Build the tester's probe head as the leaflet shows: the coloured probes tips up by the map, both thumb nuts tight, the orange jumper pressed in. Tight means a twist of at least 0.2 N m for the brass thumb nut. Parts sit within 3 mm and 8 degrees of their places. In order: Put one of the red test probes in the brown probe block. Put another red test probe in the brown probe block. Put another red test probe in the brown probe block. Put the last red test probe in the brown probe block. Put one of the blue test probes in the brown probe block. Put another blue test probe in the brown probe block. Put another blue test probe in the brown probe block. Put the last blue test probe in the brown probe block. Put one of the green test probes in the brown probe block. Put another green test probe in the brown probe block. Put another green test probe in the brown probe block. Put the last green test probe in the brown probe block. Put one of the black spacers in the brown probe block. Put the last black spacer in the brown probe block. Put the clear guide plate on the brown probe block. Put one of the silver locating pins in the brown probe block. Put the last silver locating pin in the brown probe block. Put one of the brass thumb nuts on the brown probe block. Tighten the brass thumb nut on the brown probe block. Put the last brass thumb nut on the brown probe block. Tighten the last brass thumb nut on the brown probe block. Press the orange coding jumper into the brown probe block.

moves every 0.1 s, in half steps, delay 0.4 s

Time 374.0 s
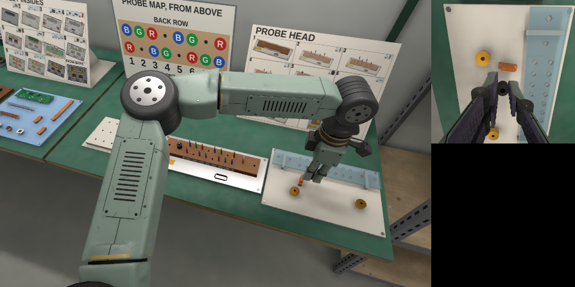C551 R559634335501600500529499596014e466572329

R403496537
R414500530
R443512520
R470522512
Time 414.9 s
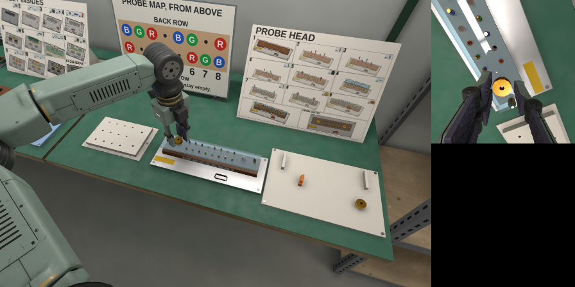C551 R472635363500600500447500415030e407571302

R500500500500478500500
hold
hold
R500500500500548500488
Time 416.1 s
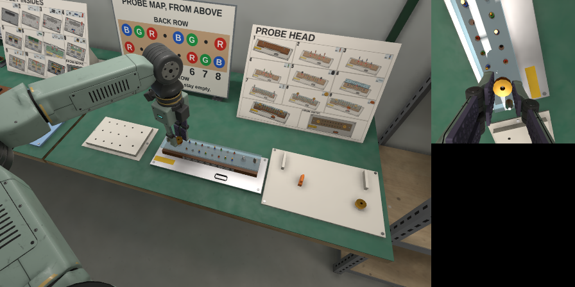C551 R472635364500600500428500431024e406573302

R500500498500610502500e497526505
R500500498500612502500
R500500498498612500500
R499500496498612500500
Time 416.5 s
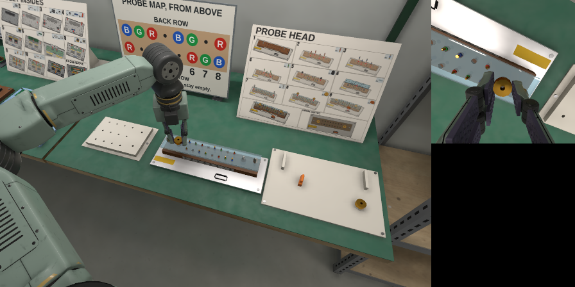C551 R473635364500600500400500507024e405578303

R497500496500612500500
R497500496500610500500
R497500496498610502500
R497500496498610502500
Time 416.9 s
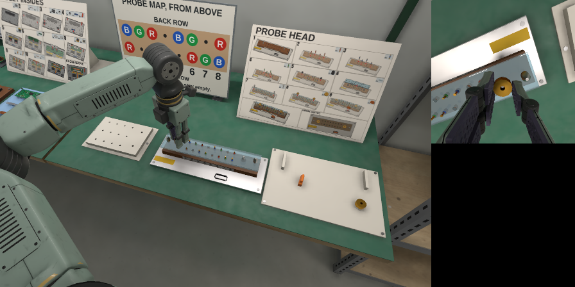C551 R473635364500600501439500579024e405583304

R497500496498596502514
R497500496498520502506
R500500498500434500500
R500498500500396500500e500490498
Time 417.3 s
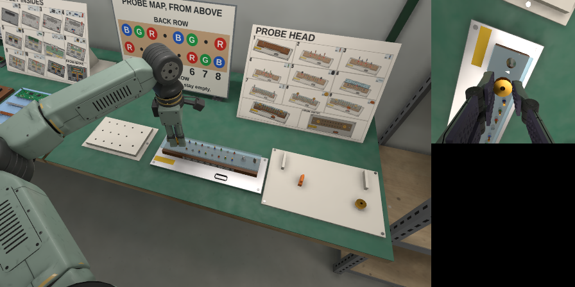C551 R473635364501600500517499599024e405586305

R500494500500392500500
R500494502500390500500
R500496500500388500500
R500498500500386500500
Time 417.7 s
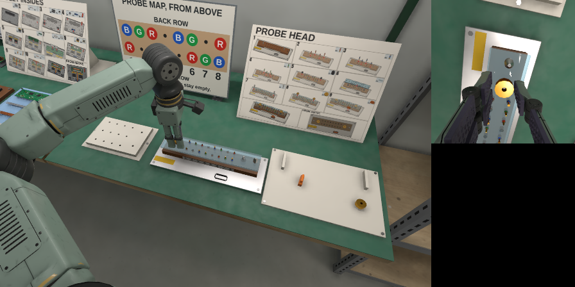C551 R472635363500600500492500600030e404585305

R500498500500390500500
R500498500500390500500
R500500500500390500500
R500502500500390500500
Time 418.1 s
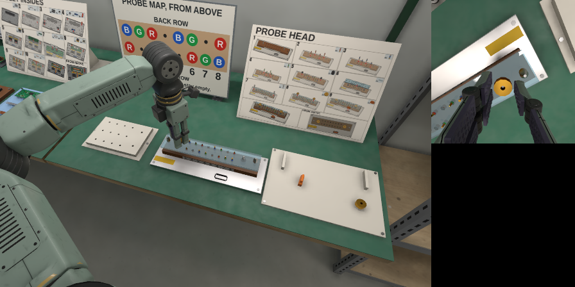C551 R472634363500600500420500560030e405581304

R500504500500390498500e501486496
R500504500502388500500
R500504500500388500500
R500502500500390500500
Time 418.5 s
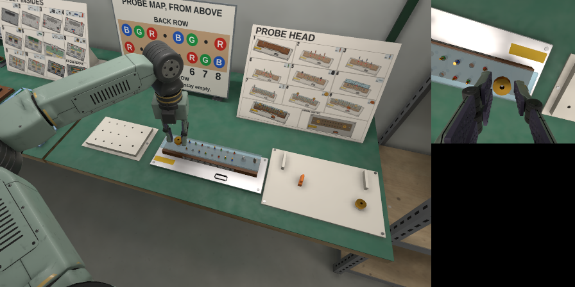C551 R472634363500600500402500483030e406576303

R500502500500388500500
R500502500500390500500
R500500500500406500488e505480495
R500498500500480500500
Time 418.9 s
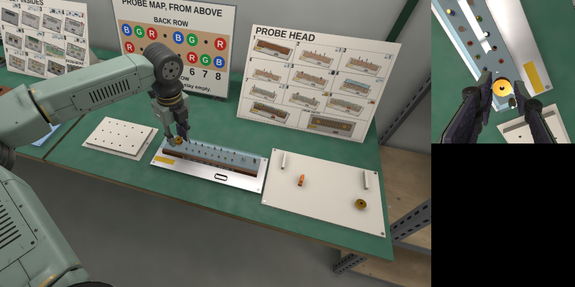C551 R472635364500600500448500415030e406571302

R500500500500566500500
R500500500500604500500
R500500500500612500500
R498500500500612500500
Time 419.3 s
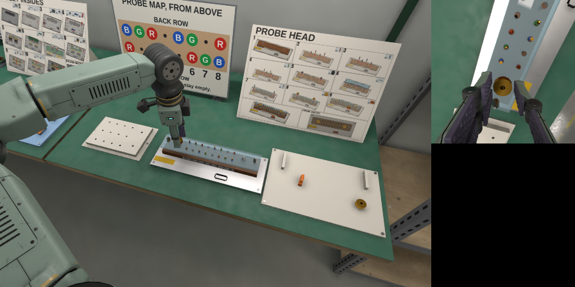C551 R472635363500600500500500400026e407567301

R498500500500612500493
R500500500500610500504
R500500498500610500500
R500500498500610500500e495530505
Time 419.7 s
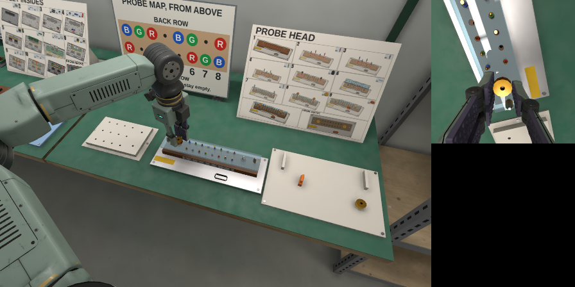C551 R473635363500600500427500431024e406573302

R500500498500610500500
R500500498500610500500
R500500498498610500500
R500500498498610500500
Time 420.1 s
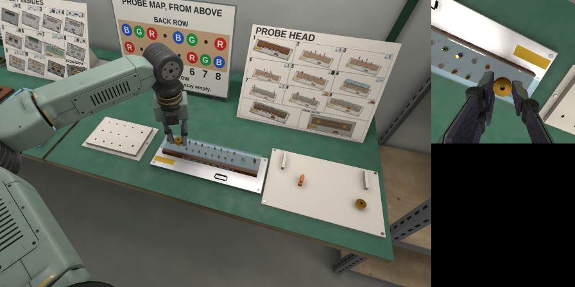C551 R473635364500600500400500508024e405579303

R500500498500612500500
R499500496500610500500
R497500496500610502500
R497500496500610502500
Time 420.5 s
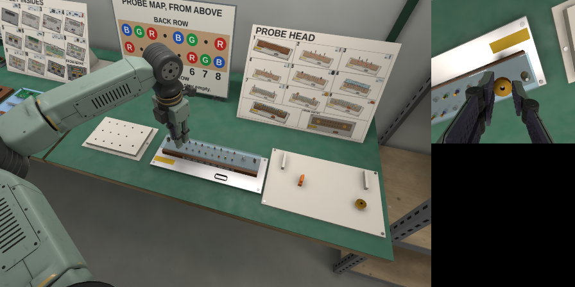C551 R473635364500600500439500579024e405583304

R497500496498598502514
R497500496498518500506
R500500498498434500500
R500498500500396500500e502490500
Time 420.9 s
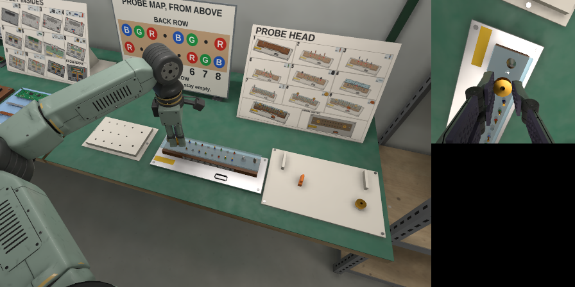C551 R473635364501600501518499598024e404586305

R500496502500390500500
R500494500500390500500
R500494500500390500500
R500498500500388500500
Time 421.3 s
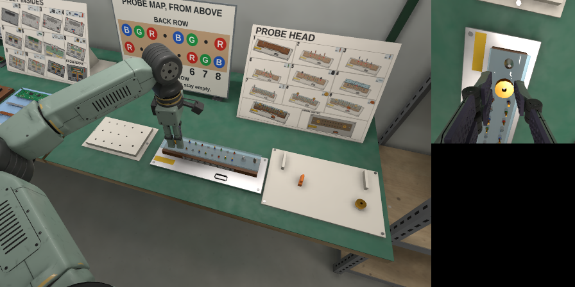C551 R472635363500600500491500600030e405586305

R500500500500388500500
R502498500500390500500
R500500500500388500500
R500502500500388500500
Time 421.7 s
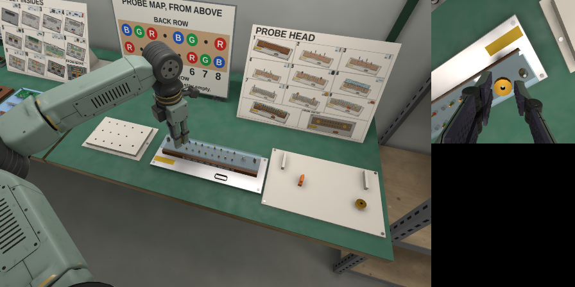C551 R472634363500600500421500561030e405581304

R500502500500390500500e501484496
R500504500500390500500
R500504500502388500500
R500504500500390500500
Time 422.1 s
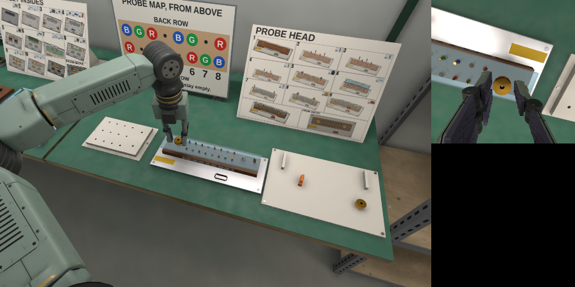C551 R472634363500600500402500481030e406576303

R500502500500390498500
R500500500500390500500
R500500498500396500500
R500500500500434500500
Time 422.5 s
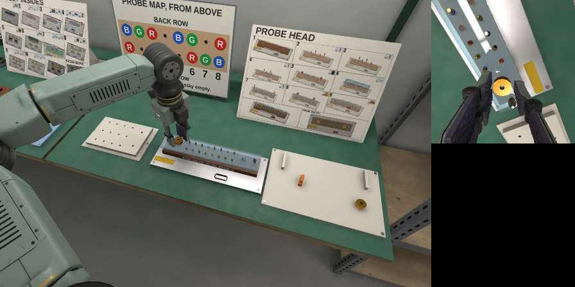C551 R472635363500600500448500414030e406571302

hold
hold
hold
R502500500500546500488e493520504
